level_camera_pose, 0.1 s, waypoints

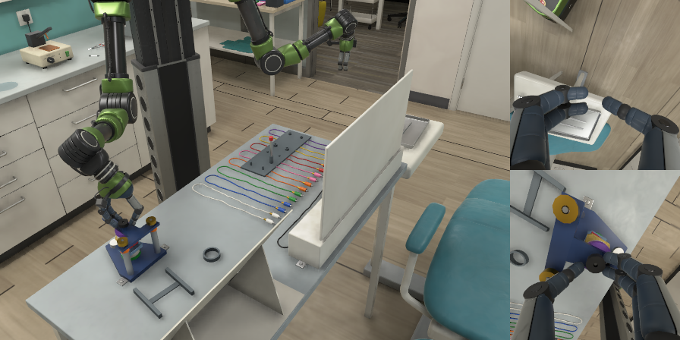R -382 774 935, -1 100 0, -99 -1 13, 26, tips 0 -24 144, 12 21 146, -12 17 146. L 371 728 1881, 0 100 -1, 34 1 94, 17, tips 0 18 130, 12 -17 131, -12 -16 130. Base. Camera 909, -2 55 83, 100 3 0
R404693484499600500401499513026t500500500i500500500m500500500 L593682720500600499534501594017t500500500i500500500m500500500 B500500500

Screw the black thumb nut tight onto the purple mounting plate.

R404693484500600501402500481026i500497500m500499500 Lt500499500
